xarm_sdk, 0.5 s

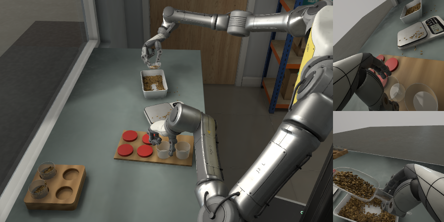R 768 -300 105, -28 53 -80, 89 46 -1, 15, tips 16 35 134, 25 66 135, 7 66 135, -11 47 60. L 527 168 51, 0 0 -100, -92 39 0, 65, tips 12 -10 134, 26 -91 135, 7 -92 136, -11 -44 71. Base. Camera 210 950 863, 29 -74 -61, -93 -36 0
right.set_servo_cartesian([767.8, -300.2, 105.4, -178.9, -36.8, 116.6])
right.set_gripper_position(122)
right.move_thumb(16.0, 35.2, 134.0)
right.move_index(25.3, 66.5, 135.2)
right.move_middle(6.9, 66.1, 134.8)
right.move_ring(-11.2, 46.5, 60.3)
left.set_servo_cartesian([526.6, 167.7, 51.1, 179.9, -0.2, -113.0])
left.set_gripper_position(533)
left.move_thumb(12.0, -10.3, 134.1)
left.move_index(25.9, -91.2, 135.4)
left.move_middle(7.1, -91.9, 135.6)
left.move_ring(-10.6, -43.7, 70.8)
base.move(0.0, 0.0, 0.0)

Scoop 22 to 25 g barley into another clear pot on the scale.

right.set_servo_cartesian([767.6, -300.1, 105.9, -178.9, -36.9, 116.6])
right.set_gripper_position(3)
right.move_thumb(15.0, 59.2, 125.0)
right.move_index(23.7, 52.7, 130.3)
right.move_middle(5.9, 55.6, 130.0)
right.move_ring(-11.2, 45.7, 60.8)
left.set_servo_cartesian([527.2, 167.8, 48.7, 180.0, -0.1, -112.9])
left.set_gripper_position(445)
left.move_thumb(13.0, -15.3, 134.1)
left.move_index(25.9, -85.0, 135.4)
left.move_middle(7.0, -85.6, 135.6)
left.move_ring(-10.6, -43.8, 70.6)
